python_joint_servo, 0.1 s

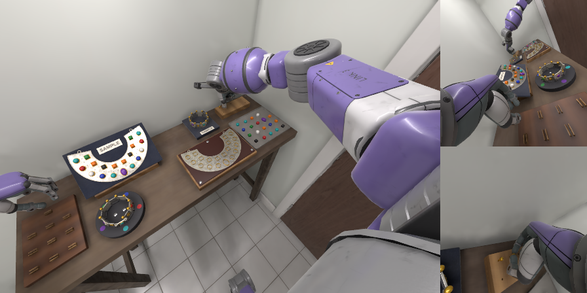R joints 104 40 -105 56 53 -61 78, 644 -407 30, -10 -11 -99, 71 -70 1, 0, tips 17 34 106, 19 54 108, 6 43 74, -10 40 66. L joints 83 58 -68 77 121 -56 -72, 538 245 74, 7 -19 -98, -31 93 -20, 16, tips 15 -31 124, 24 -61 125, 6 -62 125, -10 -40 66. Torso joints 432. Base. Head -34 52. Camera 149 -42 508, 51 -34 -79, -56 -83 0
right.servo_j([1.821, 0.694, -1.836, 0.981, 0.923, -1.061, 1.364])
right.gripper.move(0.000)
right.move_thumb(0.017, 0.034, 0.106)
right.move_index(0.019, 0.054, 0.108)
right.move_middle(0.006, 0.043, 0.074)
right.move_ring(-0.010, 0.040, 0.066)
left.servo_j([1.450, 1.007, -1.194, 1.350, 2.115, -0.981, -1.259])
left.gripper.move(0.016)
left.move_thumb(0.015, -0.031, 0.124)
left.move_index(0.024, -0.061, 0.125)
left.move_middle(0.006, -0.062, 0.125)
left.move_ring(-0.010, -0.040, 0.066)
torso.move(0.432)
base.move(0.000, 0.000, 0.000)
head.move(-0.590, 0.903)

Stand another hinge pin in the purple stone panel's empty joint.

right.servo_j([1.853, 0.713, -1.837, 1.018, 0.932, -1.089, 1.356])
right.move_thumb(0.017, 0.038, 0.105)
right.move_index(0.019, 0.053, 0.107)
right.move_middle(0.006, 0.043, 0.071)
right.move_ring(-0.010, 0.040, 0.063)
left.move_index(0.024, -0.062, 0.126)
